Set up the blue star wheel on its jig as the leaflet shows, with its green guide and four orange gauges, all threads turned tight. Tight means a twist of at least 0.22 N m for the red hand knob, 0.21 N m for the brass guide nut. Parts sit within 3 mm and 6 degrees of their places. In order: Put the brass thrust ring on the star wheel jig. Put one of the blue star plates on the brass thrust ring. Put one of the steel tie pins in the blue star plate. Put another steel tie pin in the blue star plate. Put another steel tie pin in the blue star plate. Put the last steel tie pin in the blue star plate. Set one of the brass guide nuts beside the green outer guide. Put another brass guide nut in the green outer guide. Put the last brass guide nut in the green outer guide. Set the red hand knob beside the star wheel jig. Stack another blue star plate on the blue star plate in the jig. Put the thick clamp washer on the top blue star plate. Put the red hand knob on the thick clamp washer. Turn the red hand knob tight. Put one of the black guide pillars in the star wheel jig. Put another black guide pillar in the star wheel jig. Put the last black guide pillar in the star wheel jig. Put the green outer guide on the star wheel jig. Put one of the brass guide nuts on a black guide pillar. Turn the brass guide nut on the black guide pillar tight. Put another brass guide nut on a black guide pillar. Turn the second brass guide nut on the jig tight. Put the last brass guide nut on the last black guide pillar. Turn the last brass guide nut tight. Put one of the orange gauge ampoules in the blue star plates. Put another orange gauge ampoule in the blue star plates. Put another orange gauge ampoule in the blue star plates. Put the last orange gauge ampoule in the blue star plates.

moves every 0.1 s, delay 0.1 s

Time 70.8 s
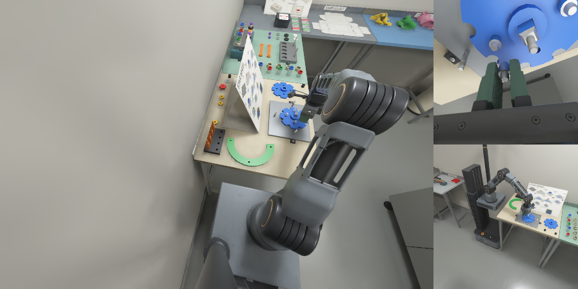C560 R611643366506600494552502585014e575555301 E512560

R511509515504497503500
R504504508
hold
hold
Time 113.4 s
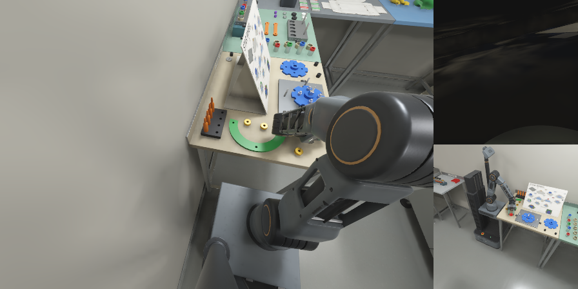C560 R606615329594533511490496599041e553533270 E512560

R500501500
hold
hold
R500500500500500500510
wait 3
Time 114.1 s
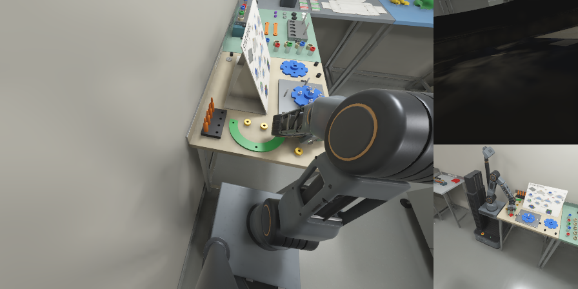C560 R606616329594534511489496599041e553534270 E512560

hold
hold
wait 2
R500498500
R500493500e500494500
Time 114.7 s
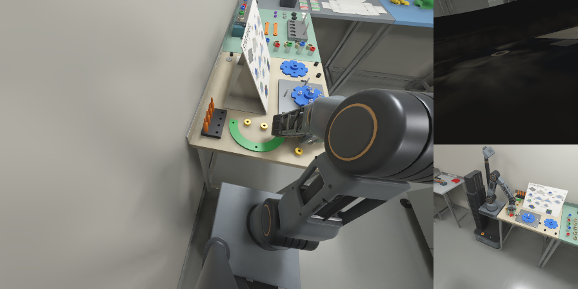C560 R606616329594534511489496599051e553533270 E512560

R500487500e500487501
R500481500e500481500
R500476500e500478497
R500474500e500477496
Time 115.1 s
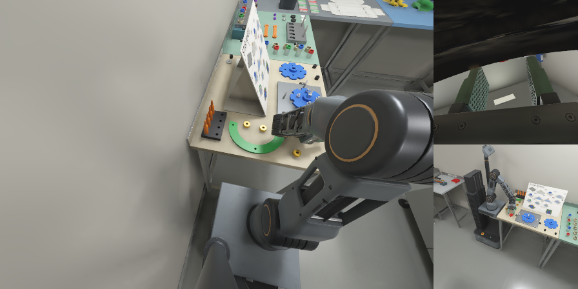C560 R606615329594534511489496599051e553533269 E512560

R501475500e500478497
R501479500e500479500
R500479500e500479500
R500479500e500479500
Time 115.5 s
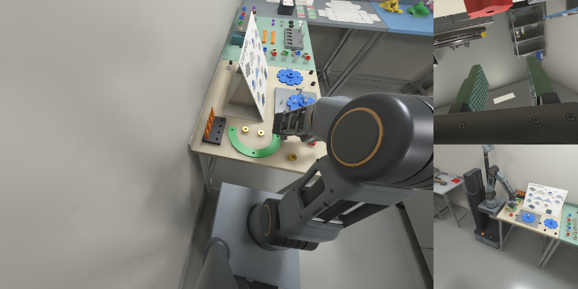C560 R606614329594534511489496599051e552533268 E512560

R500480500e500480500
R500481500e500480501
R500481500e500479502
R500480500e500479501
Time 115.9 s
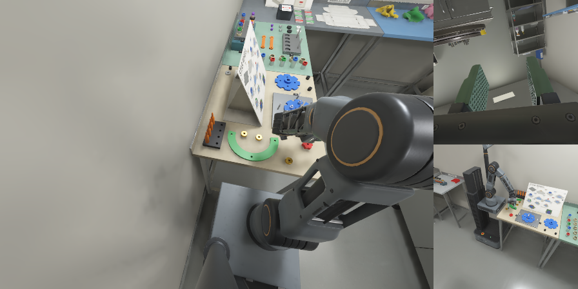C560 R606614329594534511489496599051e552533268 E512560

R500479500e500479500
R500480500e500479501
R500485500e501480506
R500492500e501487506
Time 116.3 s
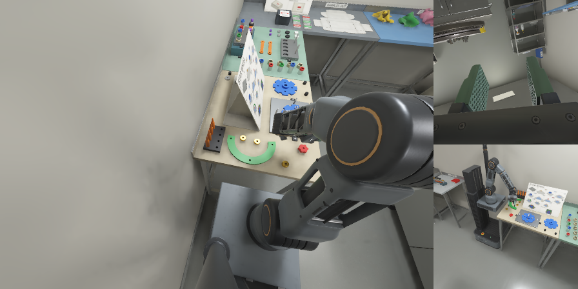C560 R606615329594534511489496599051e553532269 E512560

hold
hold
hold
hold
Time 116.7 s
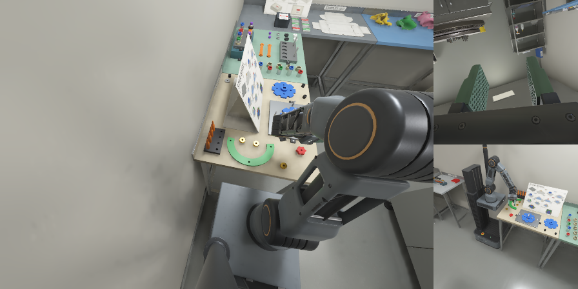C560 R606616329594534511489496599051e553534270 E512560

hold
B495500502
B485500504
B474500508
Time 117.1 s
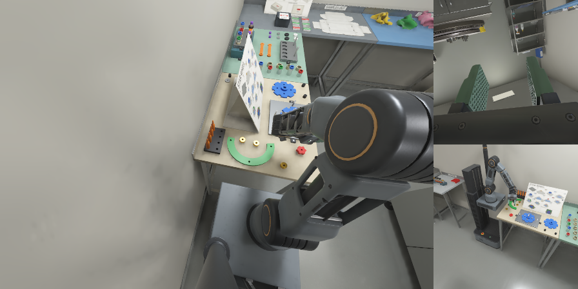C560 R606616328594534511490496599051e553534269 E512560

B464500511
B455499514
B447499516
B440499517
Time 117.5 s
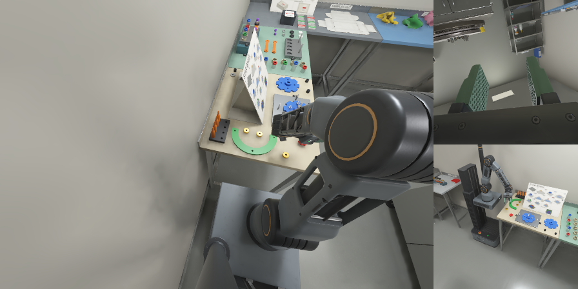C560 R606616328594534511490496599051e553534272 E512560

B436499517
B431499520
B431499520
B431499519
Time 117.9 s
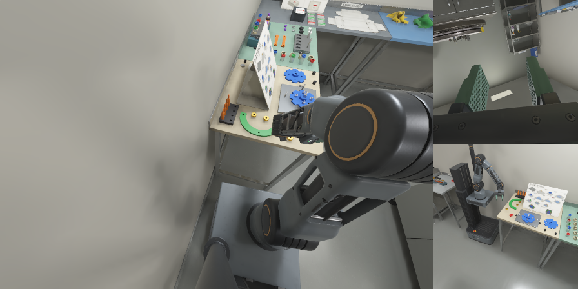C560 R606616329594534511490496599051e553534270 E512560

R500500501 B434499519
R500500500 B438499518
B443499517
B449499514
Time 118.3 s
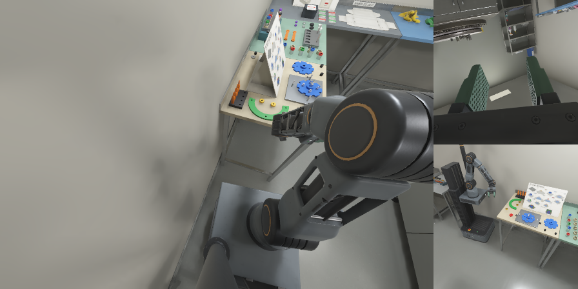C560 R606616329594534511489496599051e553534270 E512560

B456499512
B466499509
B477500506
B488500502
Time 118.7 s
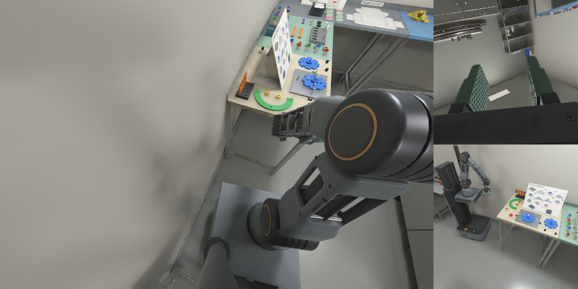C560 R606616329594534511489496599051e553534271 E512560

B497500498
B503500493
B507500485
B510499476
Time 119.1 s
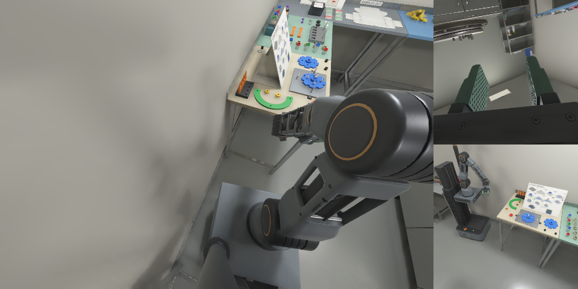C560 R606616329594534511489496599051e553534270 E512560

R501500500 B513499468
B516499462
B519499455
B521499449
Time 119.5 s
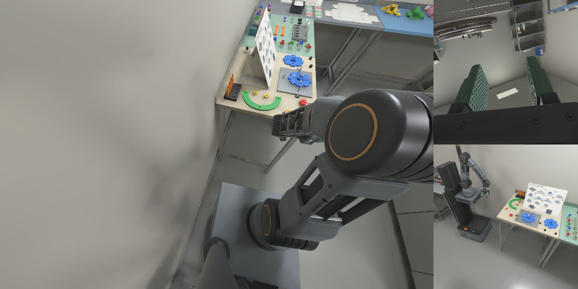C560 R606616328594534511489496599051e553534270 E512560

B524498441
R501500500 B527498435
B529498432
B531498428
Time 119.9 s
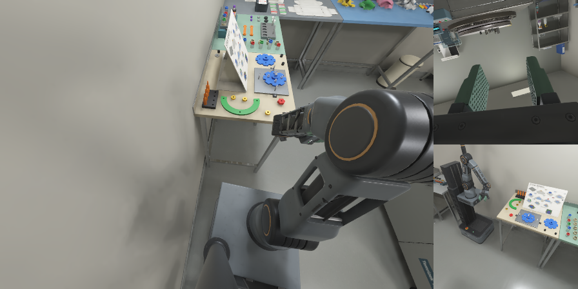C560 R606616328594534511489496599051e552534269 E512560

B532497424
B533497420
B534497418
B534497418
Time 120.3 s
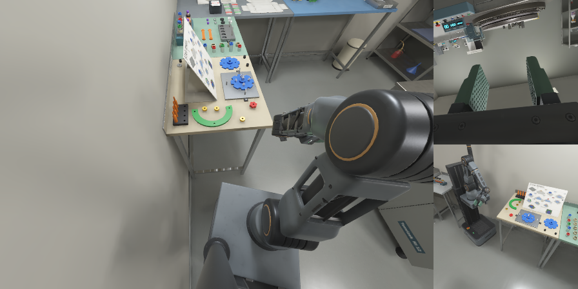C560 R606616328594534511489496599051e553534270 E512560

B535497415
B536497415
B535497417
B534497419
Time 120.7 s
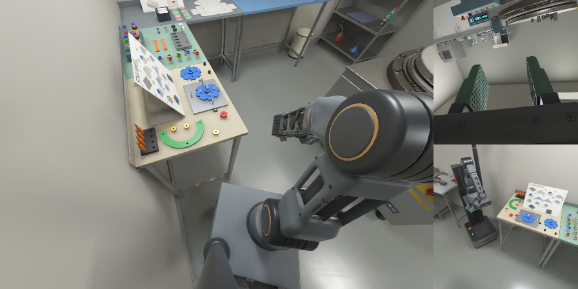C560 R606616328594534511489496599051e551534268 E512560

B532497421
B532497423
B530497429
B528497434
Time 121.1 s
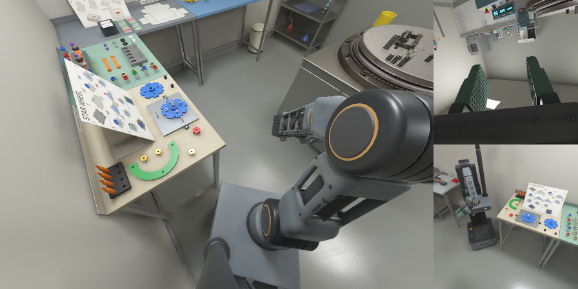C560 R606616328594534511489496599051e552534268 E512560

B526498437
B524498444
B521498449
B518498456
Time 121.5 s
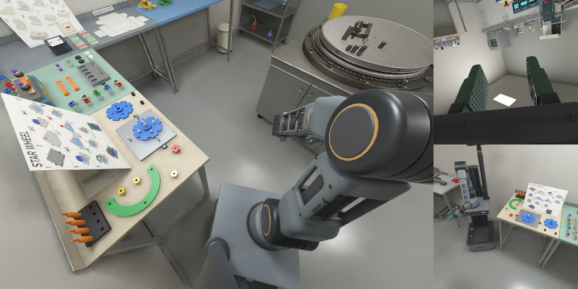C560 R606616328594534511489496599051e552534269 E512560

B515498463
B512499471
R499500500 B509499478
B506499485
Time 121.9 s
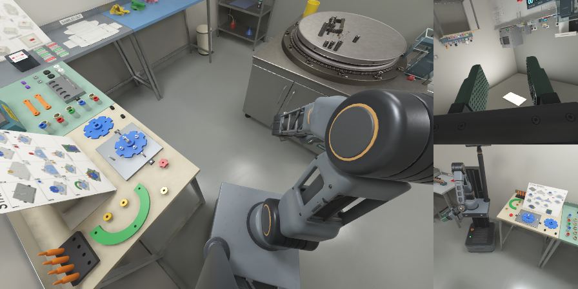C560 R606616328594534511489496599051e553534270 E512560

R499500500
B503499498
B506499502
B511499506
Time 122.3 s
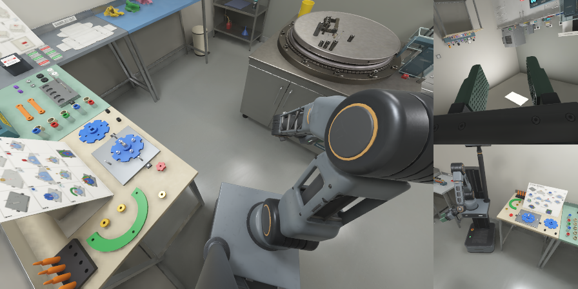C560 R606616329594534511489496599051e553534270 E512560

B517499511
B523499517
B528500524
R500500501 B533500531
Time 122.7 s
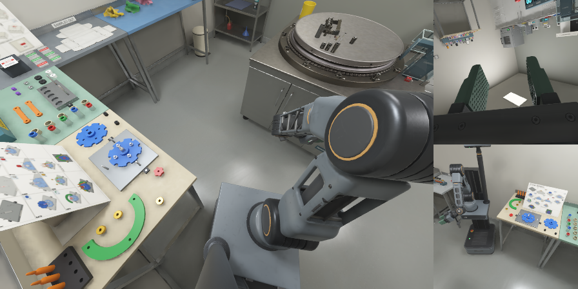C560 R606616329594534511489496599051e553534270 E512560

B537501535
B542502537
B547502540
B552503540
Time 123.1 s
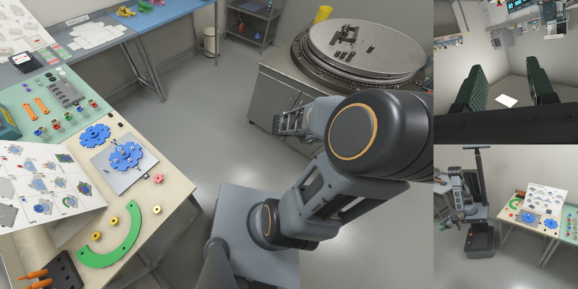C560 R606616329594534511489496599051e553534270 E512560

B555503542
R499500500 B559504543
B562504542
B565504543
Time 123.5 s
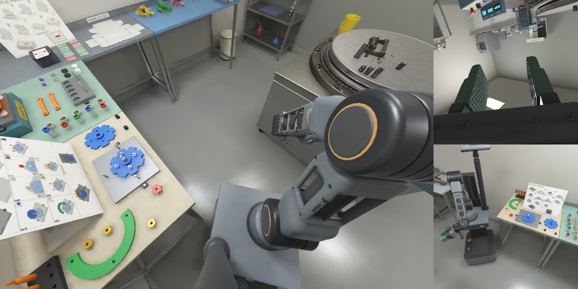C560 R605616329594534511489496599051e552534267 E512560

B568505543
B569505543
B573505542
B574505541
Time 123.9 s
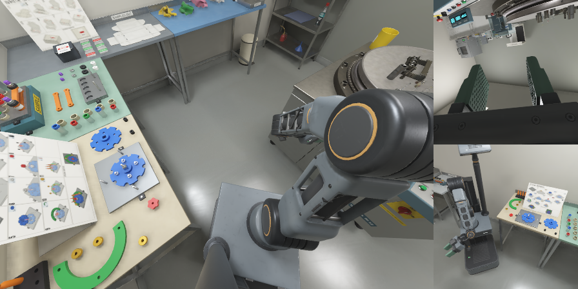C560 R605616329594534511489496599051e552534267 E512560

B576505543
B575505542
B577504542
B577504542
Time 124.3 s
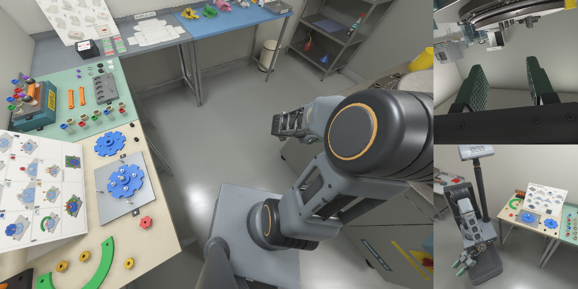C560 R605616329594534511489496599051e552534270 E512560

B577504543
B575504543
B573504541
B572504540
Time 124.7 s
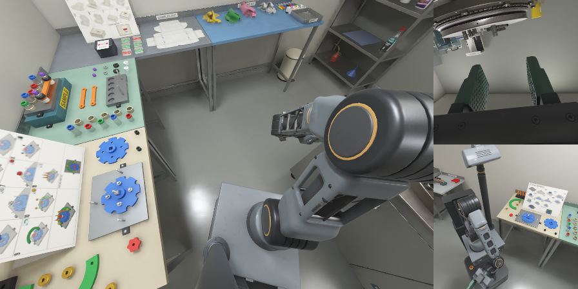C560 R605616329594534511490496599051e553534270 E512560

B571504539
B568503537
B566503535
B563503533
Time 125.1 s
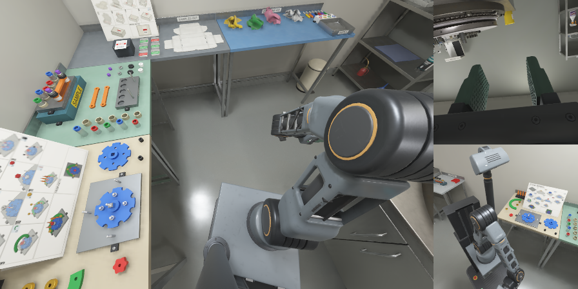C560 R605616329594534511490496599051e553534270 E512560

B560502532
B556502528
B552501526
B548501524
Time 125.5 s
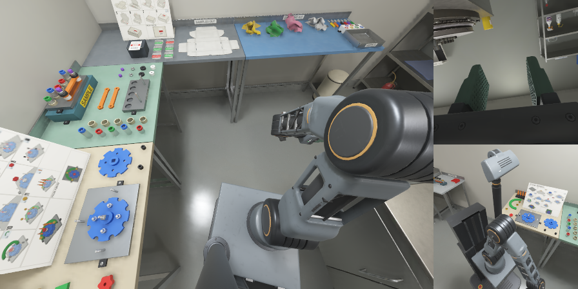C560 R605616329594534511490496599051e553534270 E512560

B545501523
R501500500 B539501521
B534501517
B530500513
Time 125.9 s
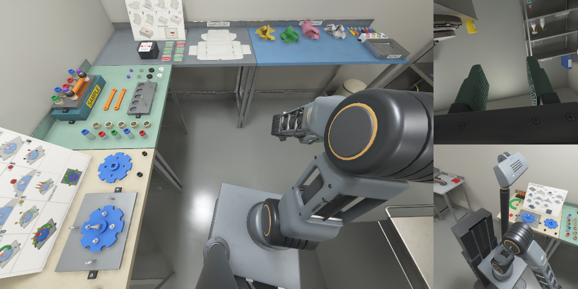C560 R606616329594534511490496599051e553534268 E512560

B525500510
B520500508
B513500507
B508500505
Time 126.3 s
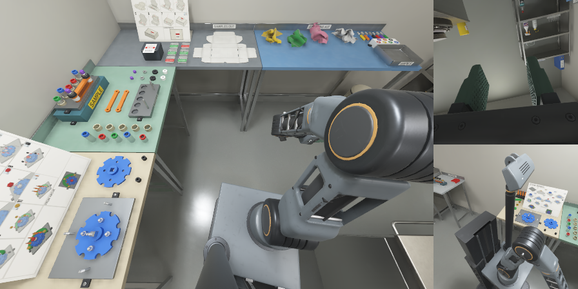C560 R606616329594534511490496599051e553534270 E512560

hold
hold
hold
B501500502
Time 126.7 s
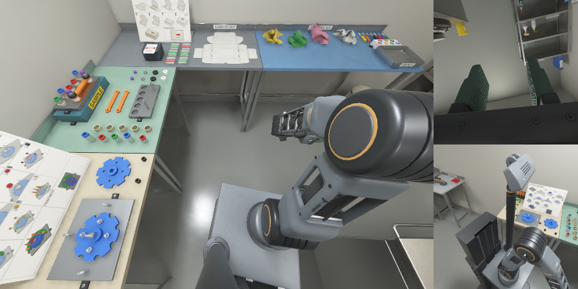C560 R606616329594534511490496599051e553534270 E512560

B503500506
B507500513
B510500521
B513500527
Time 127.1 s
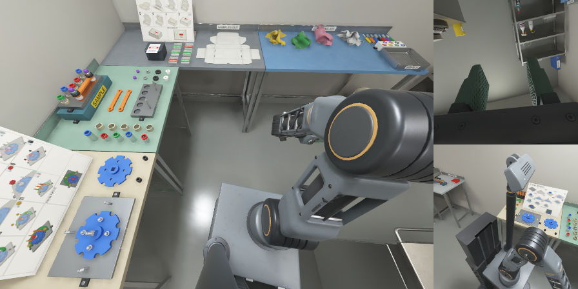C560 R606616329594534511489496599051e553534270 E512560

B516500533
B520501539
R499500501 B523501546
B525501550
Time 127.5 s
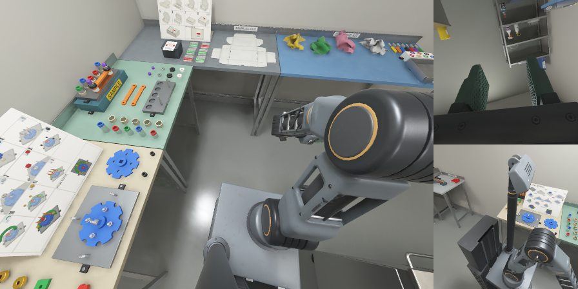C560 R606616329594534511489496599051e553534269 E512560

B527501555
B530502563
B533502568
B535502572
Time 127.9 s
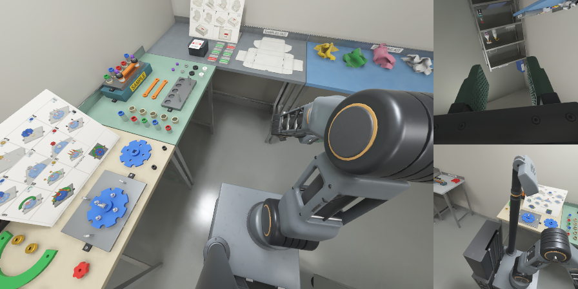C560 R605616329594534511489496599051e553534268 E512560

B536502573
R500500500 B538503579
B539503583
B540503583
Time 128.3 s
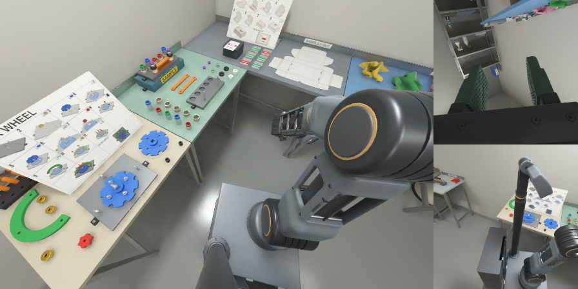C560 R605616329594534511489496599051e553534270 E512560

B541503584
B542504587
R499500500 B542504587
B541504585
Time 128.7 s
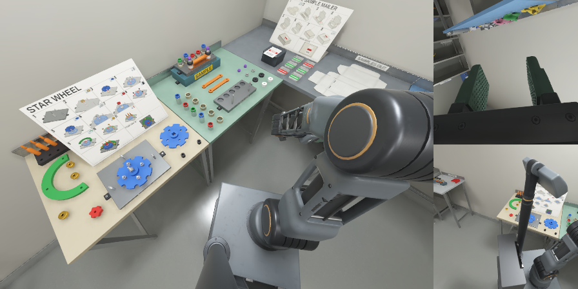C560 R605616329594534511490496599051e553534270 E512560

B541504584
B540504583
B539503579
B538503576
